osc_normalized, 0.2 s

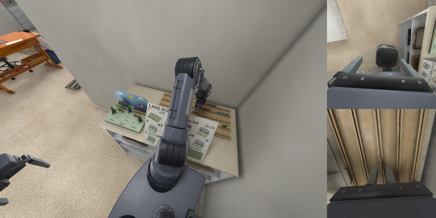R 78 -675 896, 0 0 -100, 21 -98 0, 22. L 420 150 1153, 0 0 -100, 0 -100 0, 110. Base. Head -58 52. Camera 12 -66 1589, 33 -52 -79, -85 -53 0

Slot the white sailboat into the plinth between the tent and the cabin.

[0.000, -0.006, -0.007, 0.000, 0.000, 0.000, 0.60, 0.000, 0.000, 0.000, 0.000, 0.000, 0.000, -1.00, 0.000, 0.000, 0.000, 0.000, 0.000]
